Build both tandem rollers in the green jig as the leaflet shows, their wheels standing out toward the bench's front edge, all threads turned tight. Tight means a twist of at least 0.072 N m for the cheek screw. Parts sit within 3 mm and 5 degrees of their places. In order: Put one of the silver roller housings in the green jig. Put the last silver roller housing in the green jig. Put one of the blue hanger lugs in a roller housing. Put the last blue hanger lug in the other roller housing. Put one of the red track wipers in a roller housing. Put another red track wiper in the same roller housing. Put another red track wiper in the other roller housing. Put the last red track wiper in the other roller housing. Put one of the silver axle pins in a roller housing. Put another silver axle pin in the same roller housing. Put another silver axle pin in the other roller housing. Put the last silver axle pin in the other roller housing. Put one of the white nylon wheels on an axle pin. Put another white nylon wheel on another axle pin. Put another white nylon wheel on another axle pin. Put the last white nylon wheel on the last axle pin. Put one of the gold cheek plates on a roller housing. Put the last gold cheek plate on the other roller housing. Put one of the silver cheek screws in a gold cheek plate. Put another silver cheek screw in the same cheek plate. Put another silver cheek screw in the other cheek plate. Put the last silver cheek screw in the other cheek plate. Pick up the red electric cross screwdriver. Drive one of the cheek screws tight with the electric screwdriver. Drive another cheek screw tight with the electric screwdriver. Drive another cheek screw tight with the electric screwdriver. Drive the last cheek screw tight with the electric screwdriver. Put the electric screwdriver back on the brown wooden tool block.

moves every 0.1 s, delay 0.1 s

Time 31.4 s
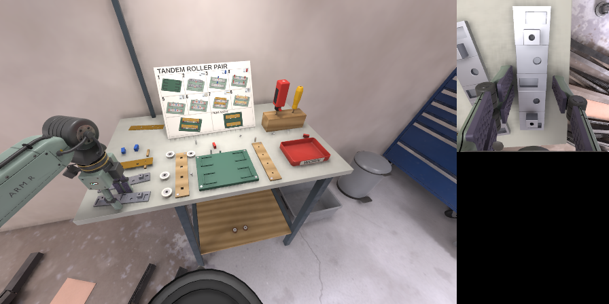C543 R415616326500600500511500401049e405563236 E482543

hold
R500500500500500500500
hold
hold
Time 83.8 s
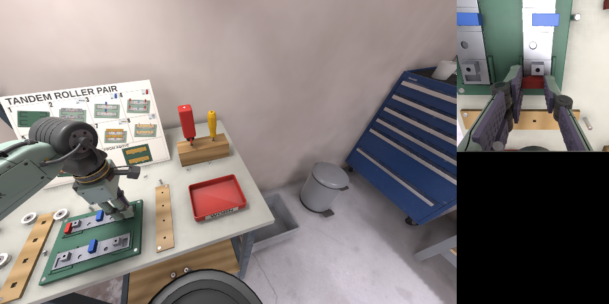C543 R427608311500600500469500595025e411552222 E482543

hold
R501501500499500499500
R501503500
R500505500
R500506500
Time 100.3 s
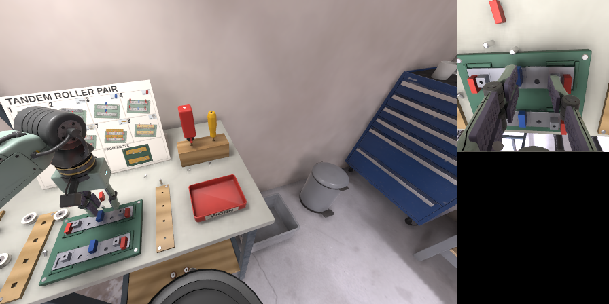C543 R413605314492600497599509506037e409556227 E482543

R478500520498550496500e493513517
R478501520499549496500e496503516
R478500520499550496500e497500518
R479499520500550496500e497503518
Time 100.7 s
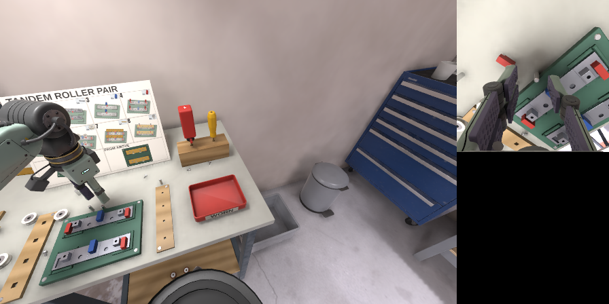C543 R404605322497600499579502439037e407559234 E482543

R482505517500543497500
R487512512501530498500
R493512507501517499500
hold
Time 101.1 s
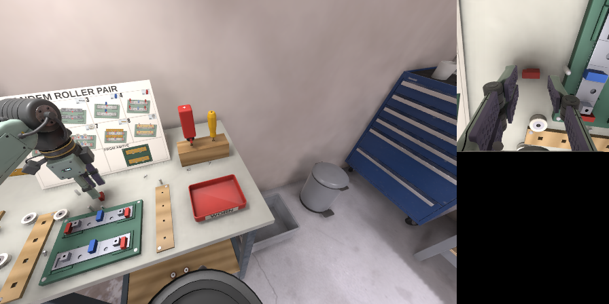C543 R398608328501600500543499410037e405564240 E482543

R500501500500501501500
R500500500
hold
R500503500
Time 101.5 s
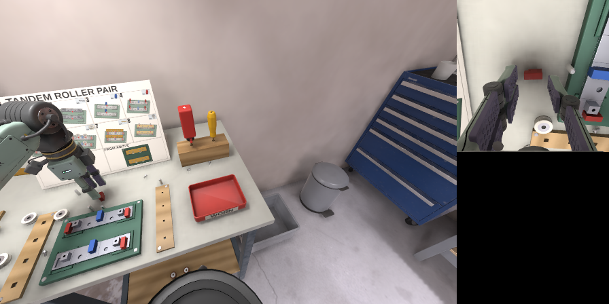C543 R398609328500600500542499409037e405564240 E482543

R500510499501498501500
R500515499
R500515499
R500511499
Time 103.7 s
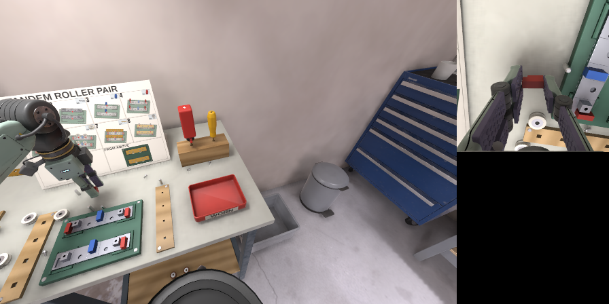C543 R398605326499600500552501415025e405561238 E482543

R501496476500457500500e506490476
R501499474500452500500e508489473
R501500473500451499500e509489473
R501500473500451499500e510489473
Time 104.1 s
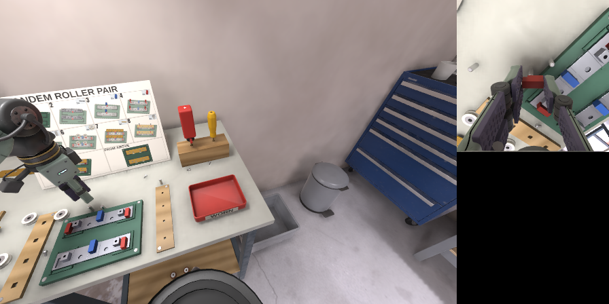C543 R398602315499600500594501467025e409555225 E482543

R501500474500452500500e511489474
R501500473500452500500e513488474
R501500474500452499500e514487475
R500500473500450499500e516485475
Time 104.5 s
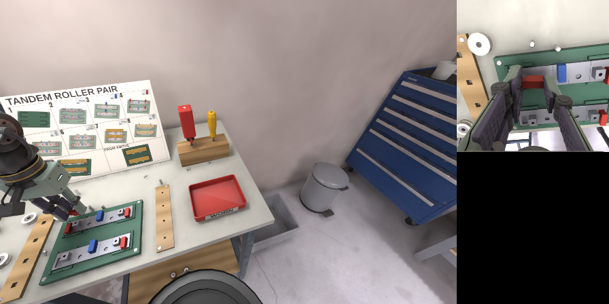C543 R398602306499600500596501527025e413552217 E482543

R501500473500451500500e515489476
R501500473500451500500e511502476
R501500474500451500500e512501477
R500501474500452499500e515496478
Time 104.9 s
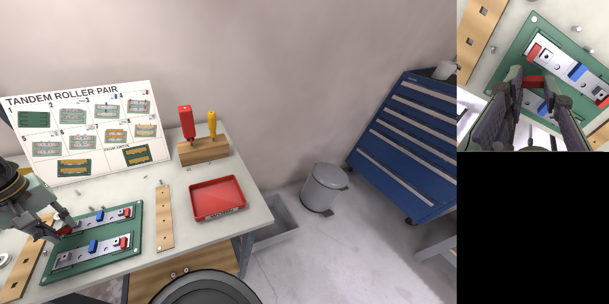C543 R399602294499600500554500584025e419549206 E482543

R500500474500452500500e513502478
R501502477500458500500
R501504482500467499500
R501508489500479499500
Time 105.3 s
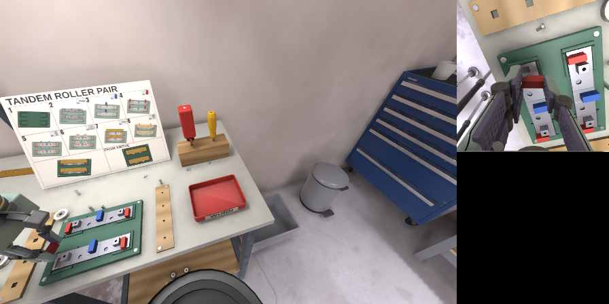C543 R399603284499600500490499600025e424549197 E482543

R500510495500489500500
R500512498
R500512499500499500500
R500508500
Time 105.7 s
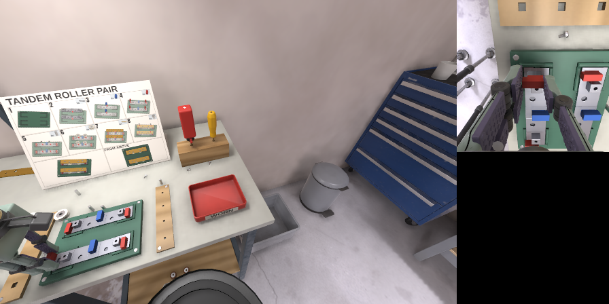C543 R399607280500600500470500595025e426550194 E482543

hold
hold
hold
R501501500
hold
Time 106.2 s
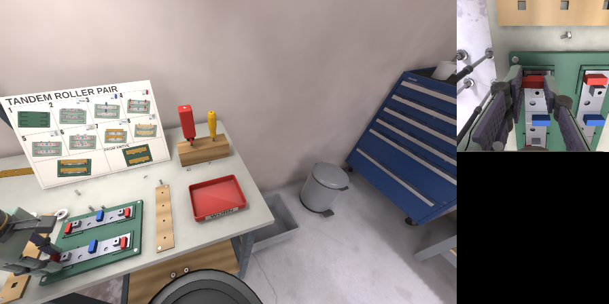C543 R399609280500600500470500595025e426550194 E482543

R501503500
R500505500
R500507500
R500506500
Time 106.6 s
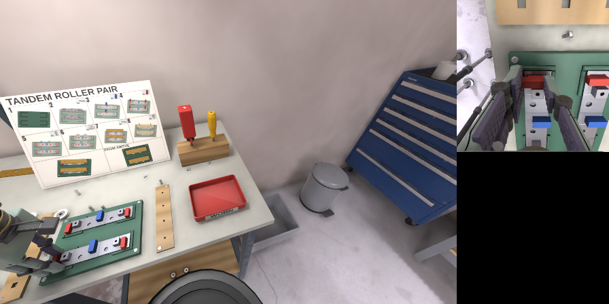C543 R399610280500600500470500595025e426551194 E482543

R500505500
hold
hold
R500501500500500500510
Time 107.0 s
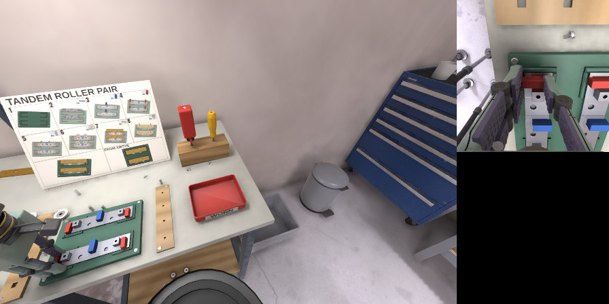C543 R399611280500600500470500595025e425552194 E482543

R500501500500500500507
hold
hold
R500493501
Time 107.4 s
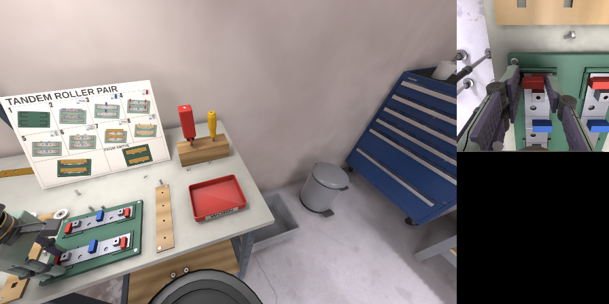C543 R399612280500600500470500595033e425552194 E482543

R499482502500499500500e502488504
R496477508500497500500
R491481518500493500500
R485487530500489500500e479504530
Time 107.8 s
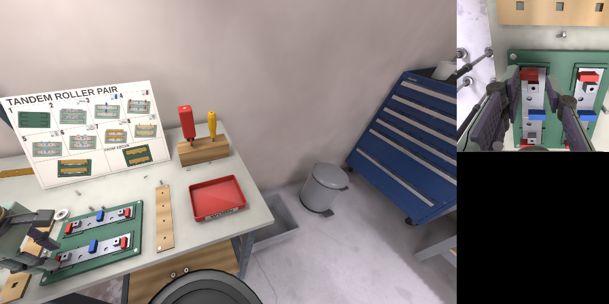C543 R398605283500600500467500594033e426549195 E482543

R481495540500486500500e474507539
R478499546500483500488
R477500548500482501500
R476500549500482501500
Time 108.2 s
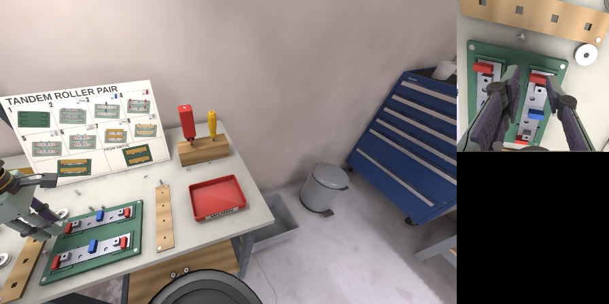C543 R390602300501600500447500585031e416549211 E482543

R476500548500482501500e486497551
R476501549500482501500e490496552
R477502547501483501500
R482506537501486501500
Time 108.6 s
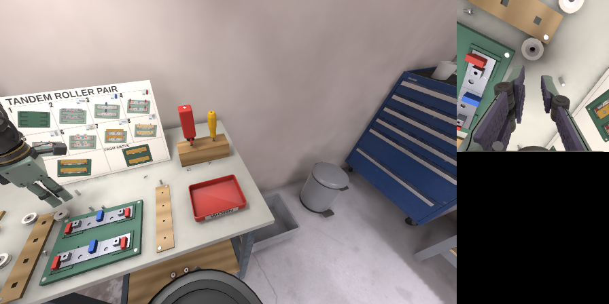C543 R380602321501600499427501568021e410548233 E482543

R488513524500491501500
R493514512500495501500
R497509504
R499502500501500501500
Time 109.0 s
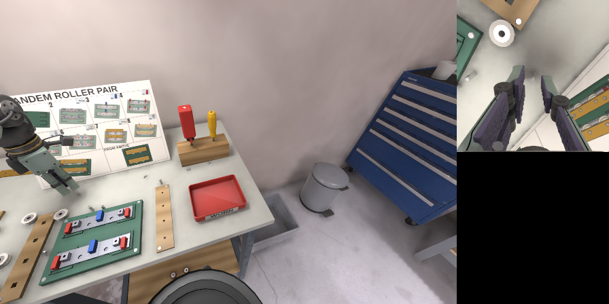C543 R376607330500600499419501559021e408551246 E482543

hold
hold
R499507500
R499513500
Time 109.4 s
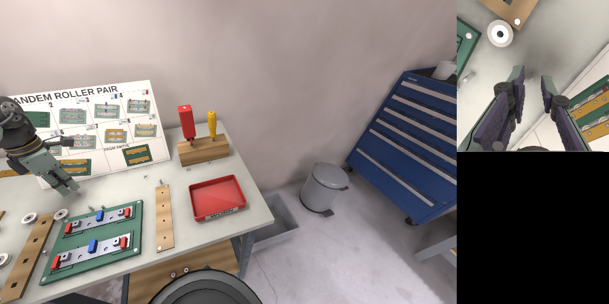C543 R376608330500600500420500559021e408552245 E482543

R499516500
R500515500e499505497
R500509500e500501498
R500503499
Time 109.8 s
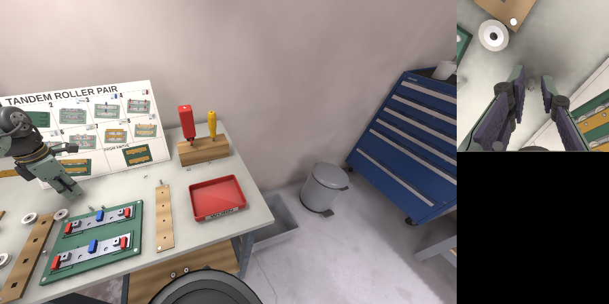C543 R376614330500600500420500559021e407554245 E482543

hold
R500500500501500500480
hold
hold
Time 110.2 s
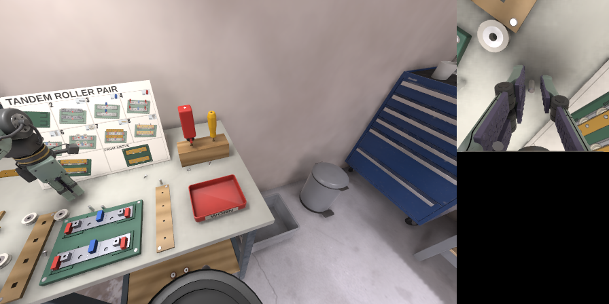C543 R376614330500600501420499559017e407554245 E482543

hold
hold
hold
hold
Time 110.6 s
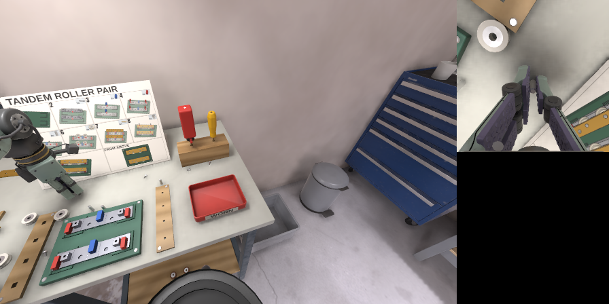C543 R376614330500600501420499559007e407554244 E482543

hold
R506491494500504500500
R513483487500509500500
R524483476499516500500
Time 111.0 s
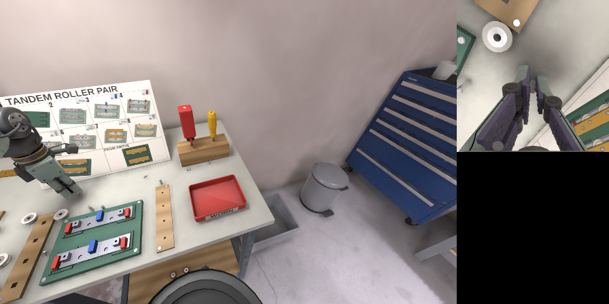C543 R377611328499600501422499563007e407553243 E482543

R532488468499522500500e508490462
R537492463500525499500e510492456
R537492462500526499500
R534494465499524499500
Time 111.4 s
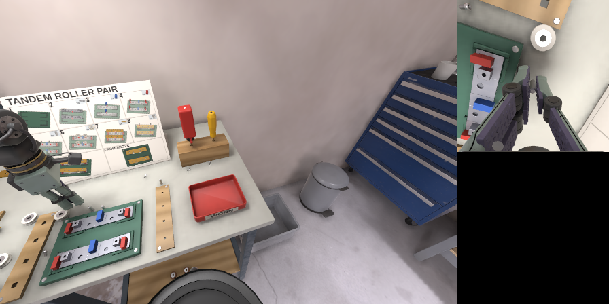C543 R391607315499600501445498584007e410549228 E482543

R529498471499520499500
R520503481499514499500
R511507490499508499500
R504506496
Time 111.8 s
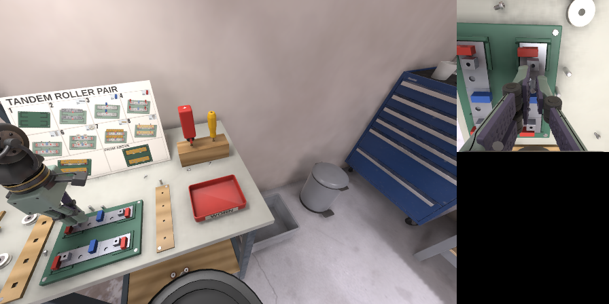C543 R401606304499600501468499595007e414551215 E482543

hold
hold
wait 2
R501501500
R501503499e501499499
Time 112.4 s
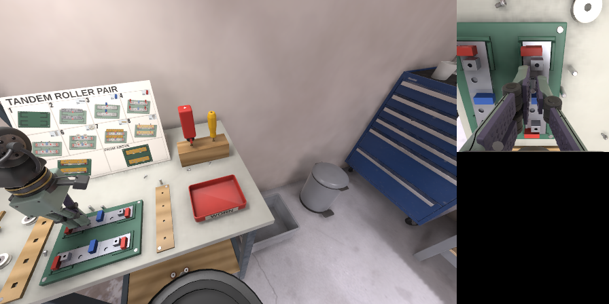C543 R402607303500600500470500595007e414552214 E482543

R500506499e501499499
R500507500
R500506500
R500504500
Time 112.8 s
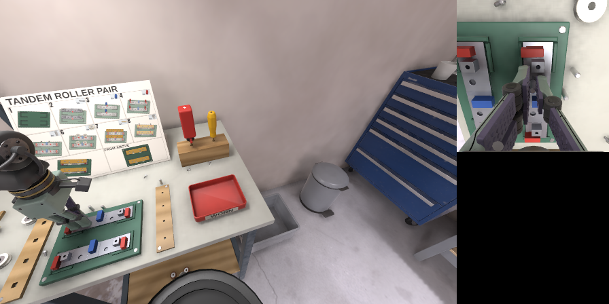C543 R402610303500600500470500595007e414552214 E482543

hold
hold
R500501500500500500511
hold
hold
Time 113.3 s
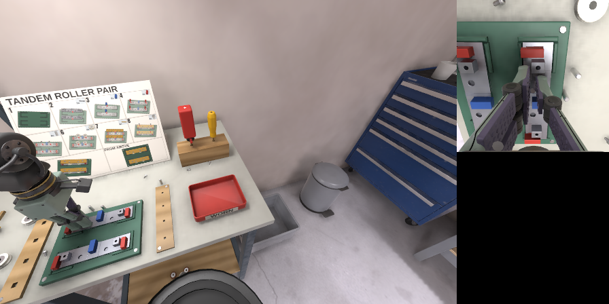C543 R402610303500600500470500595009e414552214 E482543

hold
hold
hold
R501494501
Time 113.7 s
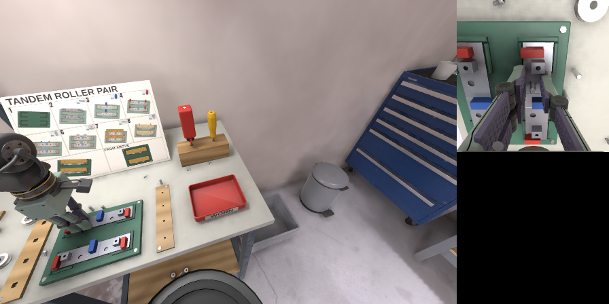C543 R402610303500600500470500595018e414552213 E482543

R502484503
R508480509500499500500
R516483516500498500500
R525490525500498500500
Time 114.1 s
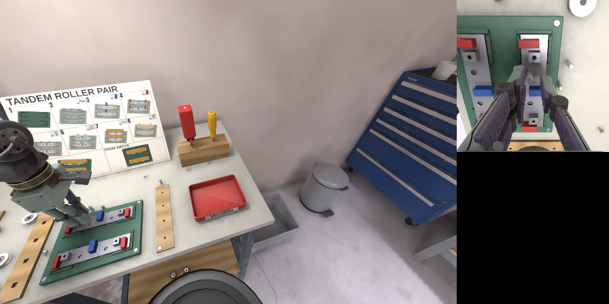C543 R404604306500600500469499595018e414550215 E482543

R531496532500498500500e490501531
R536499536500497500503e488505537
R536500537500497500500e491500539
R537500538500497500500e495494541
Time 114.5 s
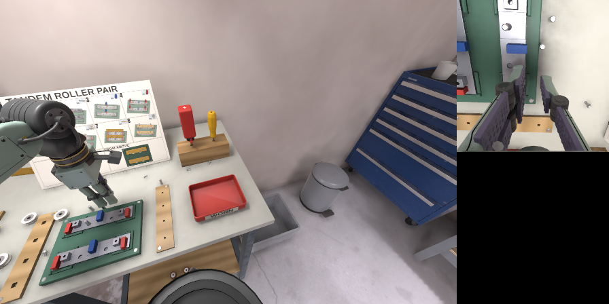C543 R418602319499600500465500594021e411549227 E482543

R536500536500497499500e495501542
R536501537501497499500e494510545
R534502535501498500500
R528506529500498500500
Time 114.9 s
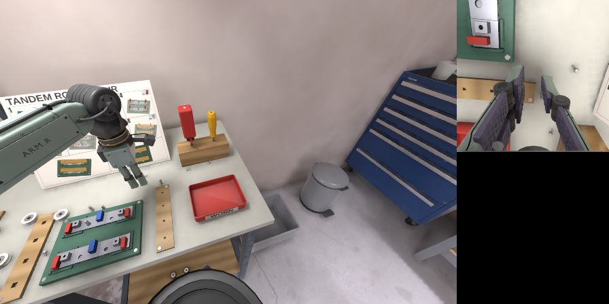C543 R435603336500600500461500592021e409550250 E482543

R518513518
R509514509
hold
R501501501501500500500
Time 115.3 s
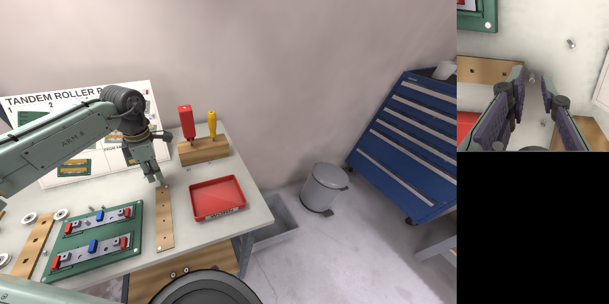C543 R440607341500600499460500592021e409551257 E482543

hold
hold
R499507499
R499514498
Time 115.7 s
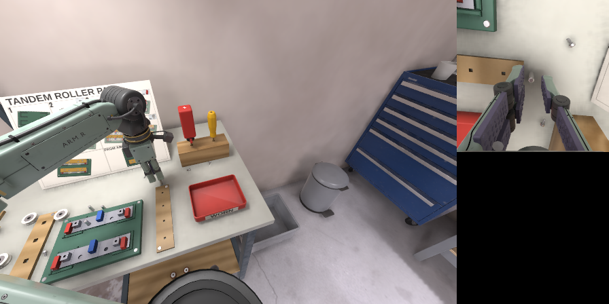C543 R440608342500600500460500592021e408551257 E482543

R500517499
R500515500
R500509500
hold
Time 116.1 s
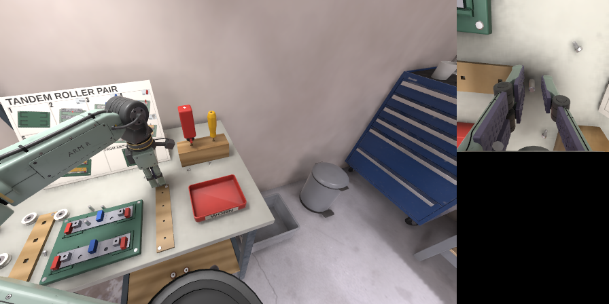C543 R440614341500600500460500592021e408554257 E482543

hold
R500500500500500500479
hold
hold
hold
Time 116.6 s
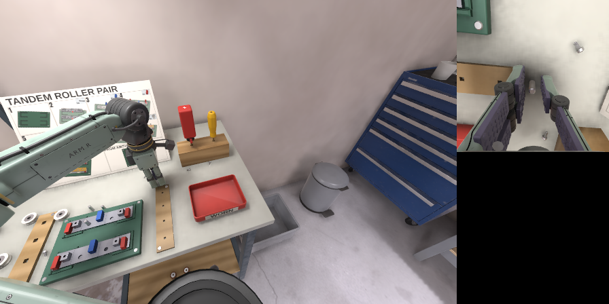C543 R440614341500600500460500592014e408555257 E482543

hold
hold
hold
hold
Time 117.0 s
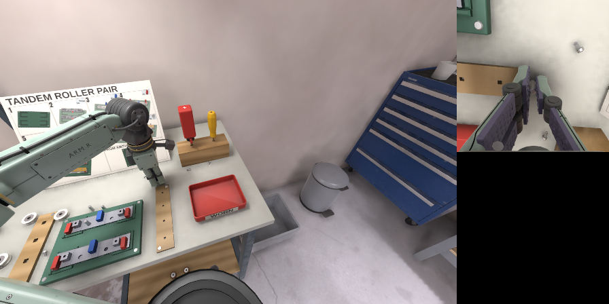C543 R440614341500600500460500592007e408555257 E482543

hold
hold
R500487500e503490499
R499475499
R495472493500501500500
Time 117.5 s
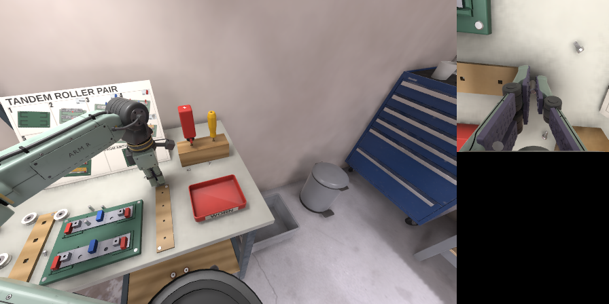C543 R440612341500600500460500592007e408553256 E482543

R489479485
R481487474500502500500
R474493464500503500500
R469498458500503500500e500506452
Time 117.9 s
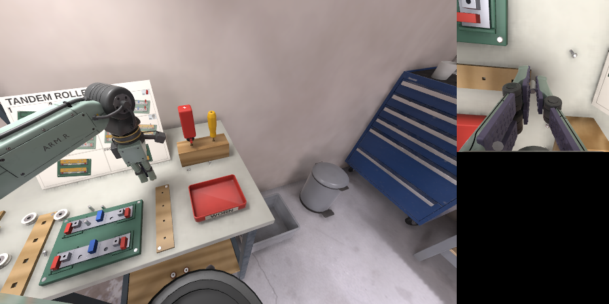C543 R434602333500600501462499593007e408551243 E482543

R469500458499503499500e502508452
R470501458499504500500e505509455
R471502460499503500500e506510458
R477504469499502500500e506508469
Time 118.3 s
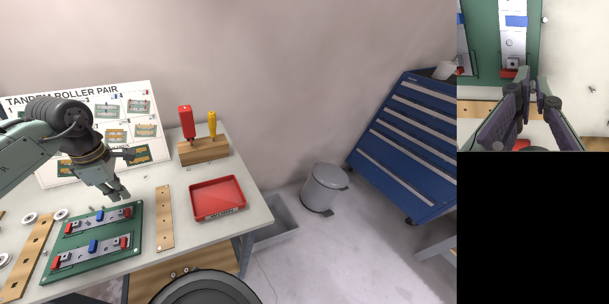C543 R422602317500600501466499594007e409554228 E482543

R485507480
R492511490499501501500
R497511497
R500508500
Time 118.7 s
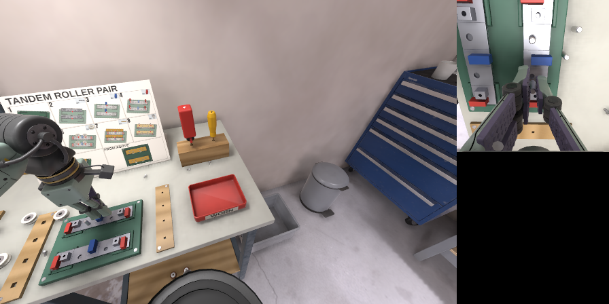C543 R415606308500600500469500595007e411558218 E482543

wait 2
R500500500
hold
R500501500
R501501500
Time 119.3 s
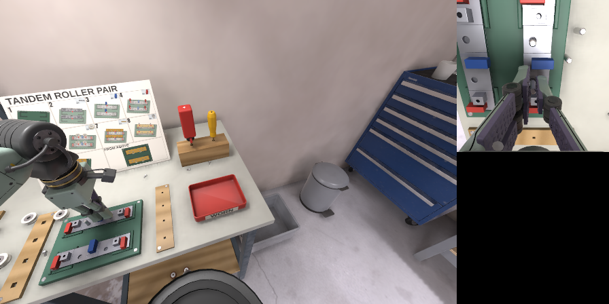C543 R415607308500600500469500595007e410558218 E482543

R501503500
R500505500
R500507500
R500507500
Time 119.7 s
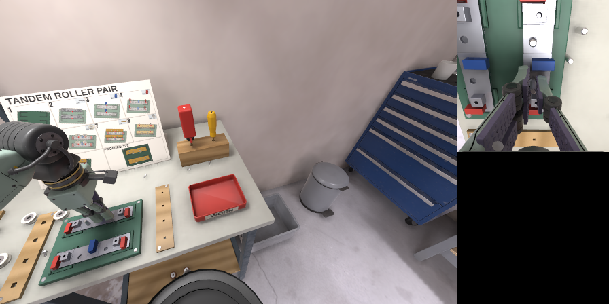C543 R415609308500600500469500595007e410559218 E482543

hold
hold
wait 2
R500501500500500500511
hold
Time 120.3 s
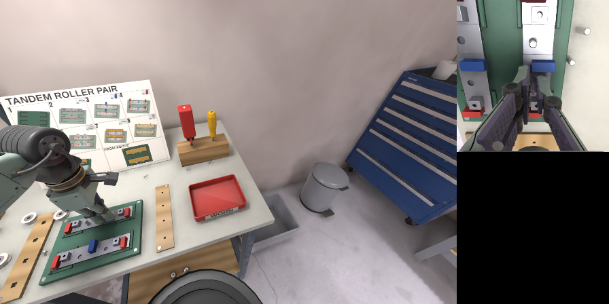C543 R415610308500600500469500595007e410560218 E482543

hold
hold
hold
hold
R499494500
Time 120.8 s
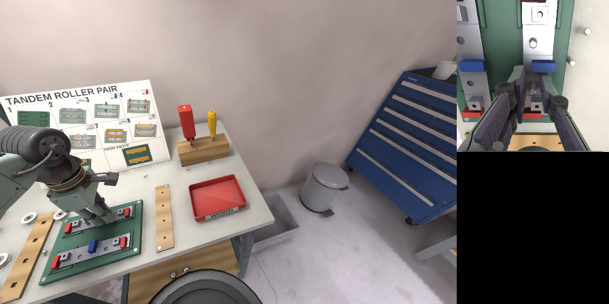C543 R415610308500600500469500595018e410560218 E482543

R496483501
R488479505500499499500
R478484510500497499500
R467491515500496500500e497493515
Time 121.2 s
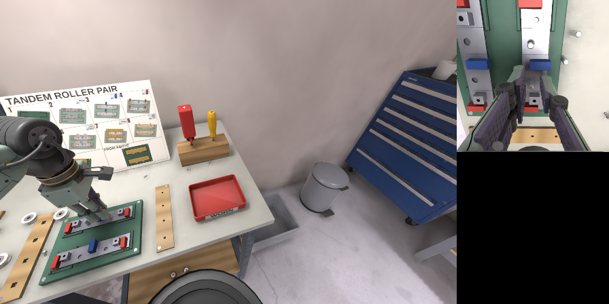C543 R413605308500600500468500595018e410558219 E482543

R459498517500495500500
R462505516500495501503
R475514511500496501500
R488514506
